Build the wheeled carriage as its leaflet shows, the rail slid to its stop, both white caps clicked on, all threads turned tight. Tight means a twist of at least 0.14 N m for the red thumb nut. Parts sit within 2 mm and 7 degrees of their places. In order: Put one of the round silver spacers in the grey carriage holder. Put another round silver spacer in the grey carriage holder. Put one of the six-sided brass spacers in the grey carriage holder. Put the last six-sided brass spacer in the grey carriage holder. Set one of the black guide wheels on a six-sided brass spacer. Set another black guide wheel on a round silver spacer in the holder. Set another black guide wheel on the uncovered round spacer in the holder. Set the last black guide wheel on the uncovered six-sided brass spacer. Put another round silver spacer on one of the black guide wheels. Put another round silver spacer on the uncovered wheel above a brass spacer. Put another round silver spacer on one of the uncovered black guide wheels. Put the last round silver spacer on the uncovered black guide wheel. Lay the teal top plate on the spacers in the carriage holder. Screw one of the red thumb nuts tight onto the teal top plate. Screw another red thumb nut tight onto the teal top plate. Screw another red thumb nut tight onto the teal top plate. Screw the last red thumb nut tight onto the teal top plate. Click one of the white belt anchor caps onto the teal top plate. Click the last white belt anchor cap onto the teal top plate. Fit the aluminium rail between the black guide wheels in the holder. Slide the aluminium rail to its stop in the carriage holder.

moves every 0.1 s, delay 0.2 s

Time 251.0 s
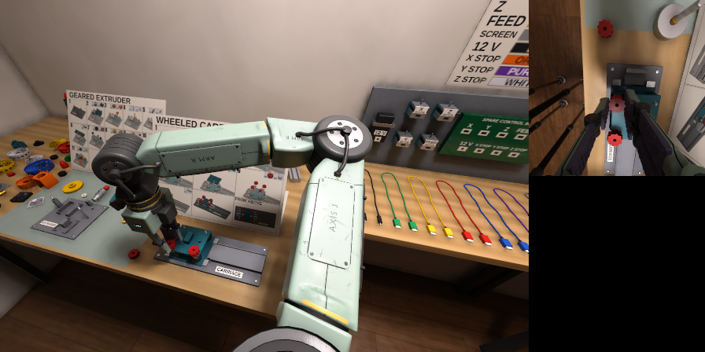C541 R436612316500600499519501598022e526552324

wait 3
R501500500500499500510
R501500501500494500507
R500500501500475500500
R500500500500455500500
R500500499500445500500
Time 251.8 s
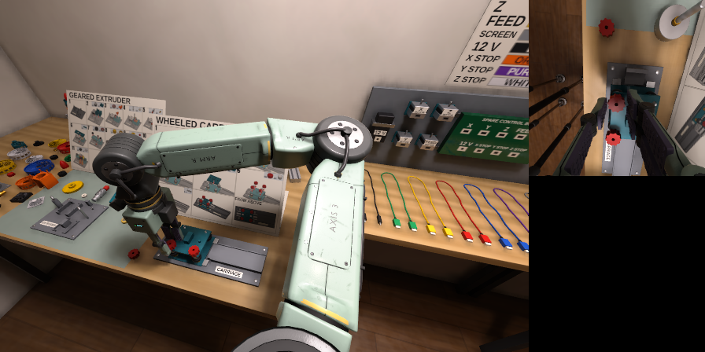C541 R436612316500600500505500600029e526553325

R500500500500441500500
R500500500500441500500
R500500500500441500500
R500500500500441500500
R500500500500441500500e498508502
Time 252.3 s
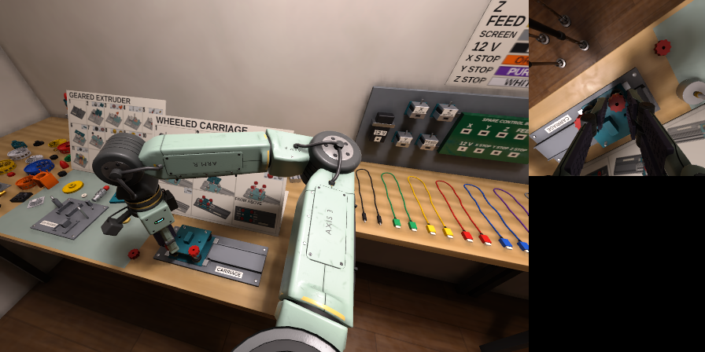C541 R437612316500600500418500558029e525563328

R500500500500443500500e500500500
R500500500500443500500
R500500500500441500500e501496499
R499500500499441500500e501498500
R500500500500442500500
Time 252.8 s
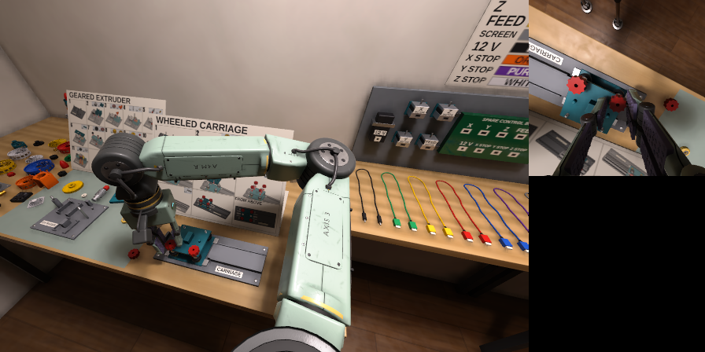C541 R436612316500600500409500459029e525565328

R500500500500441500500
R500500500500442501500
R500500500499446500489
R500501500500466500500
R499500500500491500500
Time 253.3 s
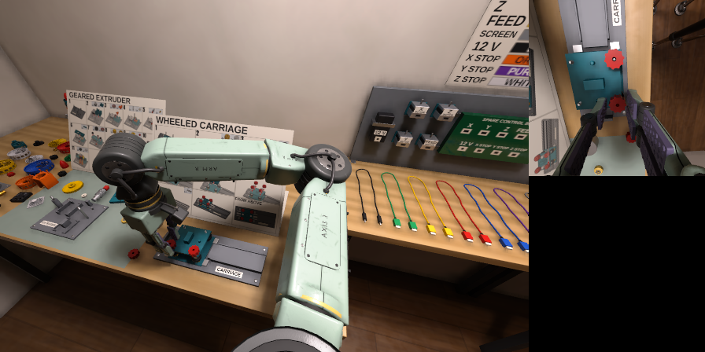C541 R437612316500600500487500401028e523571330

R500500500500522500500
R500500500500544500500e506471494
R500500500501555499495e507462492
R500500500500559499500
R500500501500559500500
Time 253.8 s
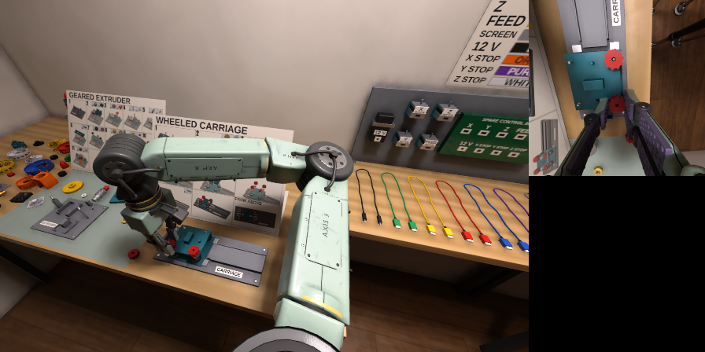C541 R436613316500600500450500413022e525563328

R500500501500560500500e502485495
R500500501501558500500
R500500501501558500500
R500500501501558499500
R500500501500559499500e500484495
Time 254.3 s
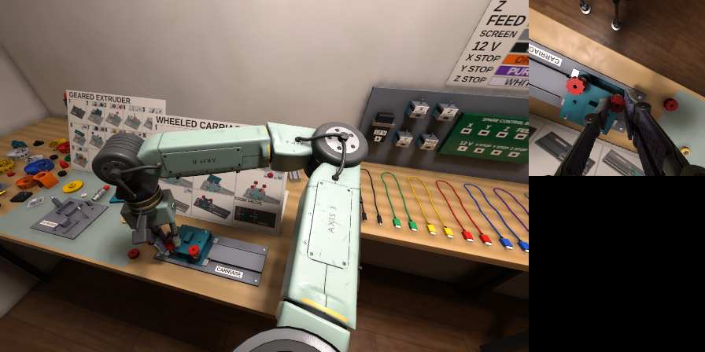C541 R436612316500600500400500499022e526553325

R500499501500558500500e500494498
R500499501501558500500e500505502
R500499501501559499500e499502501
R500499501500559499500e499505502
R501499501500558500500
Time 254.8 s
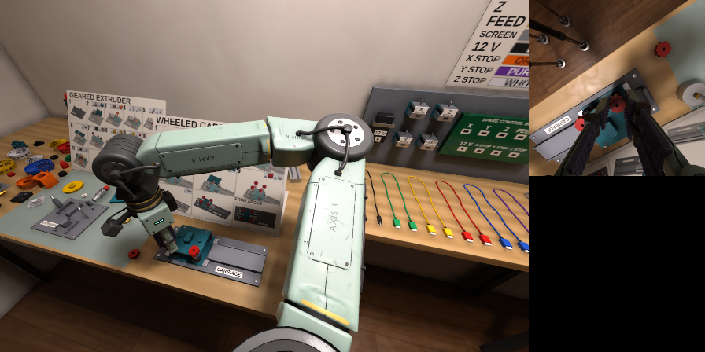C541 R436612316500600500449501586022e526551324

R501499501500554500500e501504501
R501499501501536499500
Re498506503
hold
R501499501500500500500
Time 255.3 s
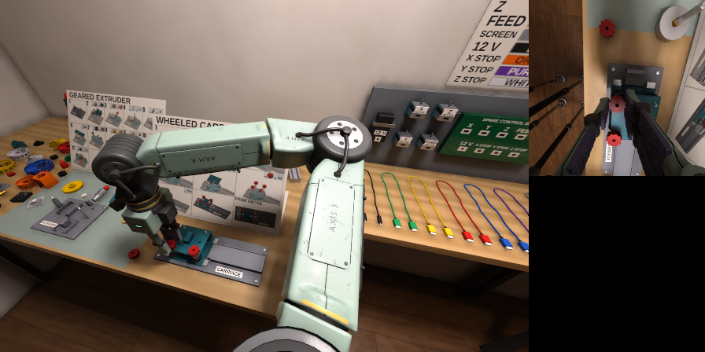C541 R436613316500600500519500598022e526552325

R501499501500500500510
R501500501500499500507
R500500500500494500500
R500501500500475500500
R500500500500455500500
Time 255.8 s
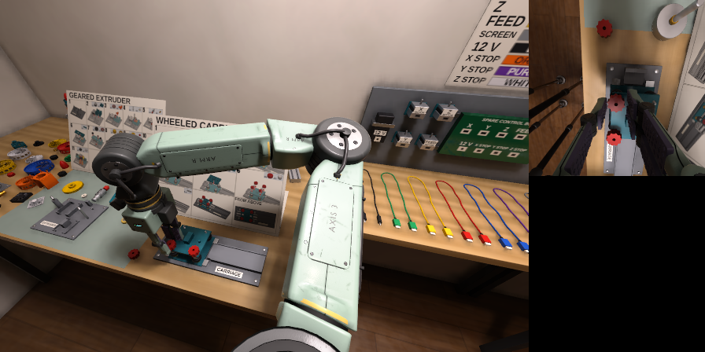C541 R436612316500600500516500599029e526553325

R500500500500445500500
R500500500500443500500
R500500499500441500500
R500500500500441500500
R500500500500441500500
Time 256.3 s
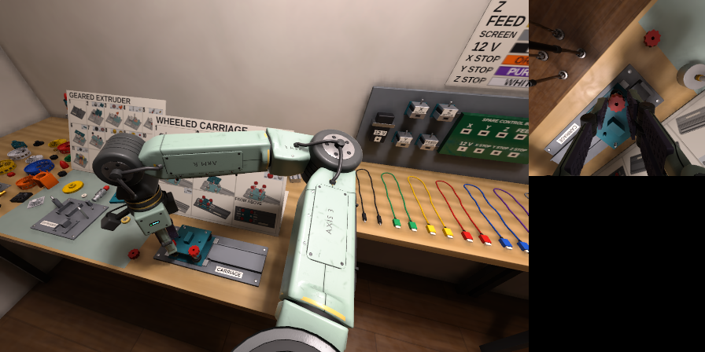C541 R436612316500600500432500573029e525562328

R500501500500441500500e499503501
R500500500500441500500
R500500500500442500500e499500500
R500500500500442500500e501497499
R500500500500441500500
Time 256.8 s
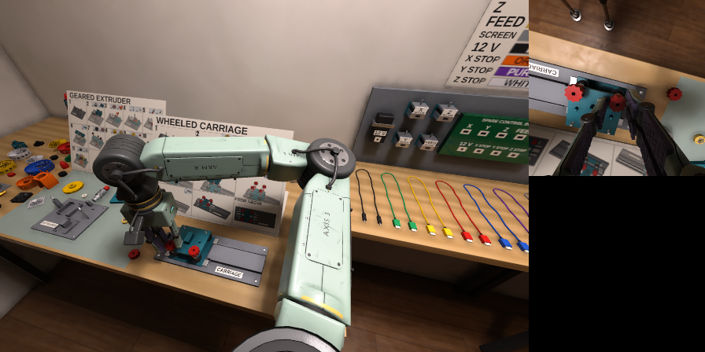C541 R436613316500600500402500479029e524566329

R500499500500441500500e501499500
R499500500499442500500e501495499
R500500500500441500500
R500500500500446500489
R500501500500465500500
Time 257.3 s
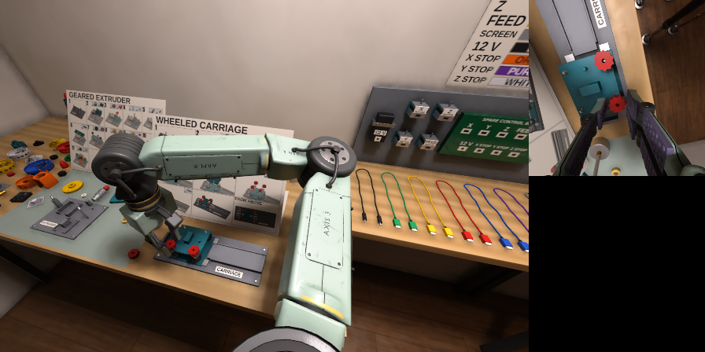C541 R436612316501600500468500405029e524565329

R500500500500491500500
R500500500500522500500
R500500500500545500500
R500500500500557500500
R500500500500558500495
